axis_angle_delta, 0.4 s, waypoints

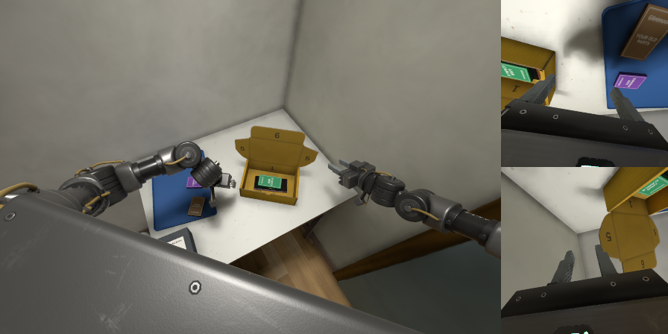R 644 -150 178, 65 58 -49, -66 75 0, 40. L 475 263 96, 35 6 -93, -16 99 0, 103. Base. Head 18 56. Camera 118 22 826, 53 17 -83, 30 -95 0

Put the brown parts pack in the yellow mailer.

right position: 0.0 0.0 0.0
left position: -8.7 7.2 -3.1; rotation: -0.15 0.94 0.31 7.0; gripper: 9.7
base: 0.0 0.0 0.0
head: -0.2 0.0
